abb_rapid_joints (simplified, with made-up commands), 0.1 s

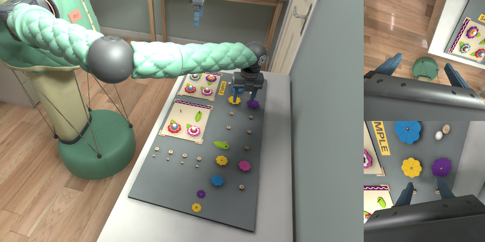R joints 99 33 -111 80 -79 75 -55, 925 -195 60, 0 0 -100, 99 16 0, 58. L joints 94 49 -84 119 -84 96 -110, 668 178 208, 0 0 -100, 0 -100 0, 110. Torso joints 581. Camera 839 -1006 739, -14 68 -72, 98 21 0
T_ROB_R: MoveAbsJ [99.3,32.9,-111.1,79.7,-79.4,75.3,-55.2], v10, fine, tool0;
T_ROB_R: g_MoveTo 57.8;
T_ROB_L: MoveAbsJ [94.0,49.4,-84.0,118.5,-84.0,96.5,-110.3], v10, fine, tool0;
T_ROB_L: g_MoveTo 110.0;
Set_torso [581.3];

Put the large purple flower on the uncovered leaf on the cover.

T_ROB_R: MoveAbsJ [98.0,28.9,-110.4,73.2,-78.7,75.6,-60.5], v300, fine, tool0;
T_ROB_L: MoveAbsJ [94.0,49.4,-84.0,118.6,-83.9,96.4,-110.3], v10, fine, tool0;
